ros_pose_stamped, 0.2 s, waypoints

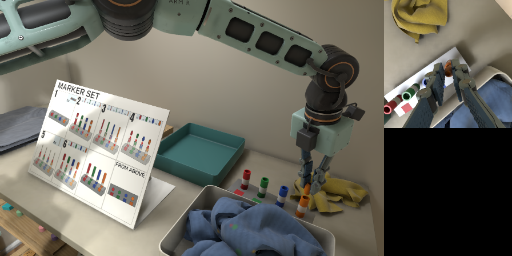R 543 -526 142, 21 -11 -97, -48 -88 0, 14. Base. Camera -10 -490 494, 80 41 -44, 49 -87 6
pose: {position: {x: 0.5435, y: -0.5260, z: 0.1421}, orientation: {x: 0.961, y: -0.248, z: 0.117, w: 0.028}}
gripper: {position: 0.0142}
base: {forward: 0.0000, left: 0.0000, turn_left: 0.000}

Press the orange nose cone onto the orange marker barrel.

pose: {position: {x: 0.5447, y: -0.5271, z: 0.1259}, orientation: {x: 0.962, y: -0.243, z: 0.120, w: 0.030}}
gripper: {position: 0.0080}
base: {forward: -0.0009, left: -0.0009, turn_left: 0.000}
